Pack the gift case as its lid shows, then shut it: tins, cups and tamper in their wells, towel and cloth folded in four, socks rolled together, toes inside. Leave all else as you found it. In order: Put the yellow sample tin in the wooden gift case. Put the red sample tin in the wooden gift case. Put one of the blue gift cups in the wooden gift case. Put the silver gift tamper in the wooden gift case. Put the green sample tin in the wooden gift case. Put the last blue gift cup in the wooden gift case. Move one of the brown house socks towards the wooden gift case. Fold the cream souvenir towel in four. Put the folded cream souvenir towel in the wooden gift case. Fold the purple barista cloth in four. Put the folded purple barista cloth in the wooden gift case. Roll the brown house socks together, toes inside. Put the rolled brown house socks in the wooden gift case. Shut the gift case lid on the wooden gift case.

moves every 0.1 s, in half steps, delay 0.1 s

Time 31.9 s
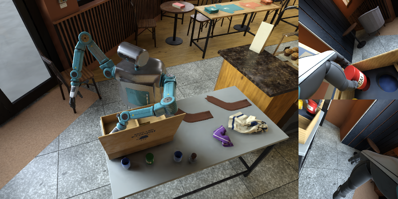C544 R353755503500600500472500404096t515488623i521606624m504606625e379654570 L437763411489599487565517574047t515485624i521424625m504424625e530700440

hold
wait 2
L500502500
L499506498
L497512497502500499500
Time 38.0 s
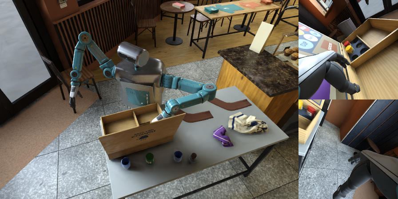C544 R353755503500600500472500404096t515488623i521606624m504606625e378654571 L514754437499600499589501545069t515495624i521411625m504411625e600705475

L601500530501494497500
L601500530
L599502531502496499500e514570598
L598502529502494499500
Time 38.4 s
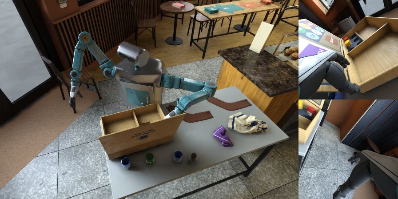C544 R353755503500600500472500404096t515488623i521606624m504606625e378654570 L535754443499600499588501548069t515495624i521411625m504411625e609719497

L599502524
L597502516501496497500
L588502492501496497500e496518532
L578502464501494497500e499504498
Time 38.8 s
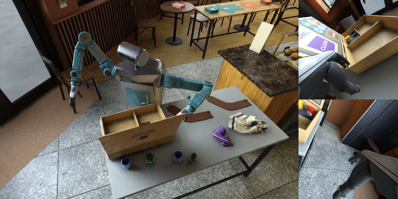C544 R353755503500600500472500404096t515488623i521606624m504606625e378654570 L555754448499600499586501550069t515495624i521411625m504411625e609731515

L567504436e504486468
L557506418501496497500e506468446
L541508412e504462436
L525508409499502498500
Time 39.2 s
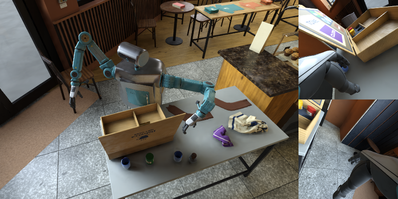C544 R353755503500600500472500404096t515488623i521606624m504606625e379654570 L569755433500600500585500553069t515495624i521411625m504411625e610728510

L506512404499506498500
L486516404500510500500
L470516411498510501500
L457514422497510499500
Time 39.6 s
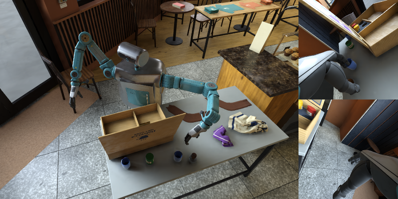C544 R353755503500600500472500404096t515488623i521606624m504606625e379654570 L569758413499600501588500548069t515495624i521411625m504411625e608717493

L445514440499508498500
L435514458499506498500
L432514467498506501500
L435516475498506501500
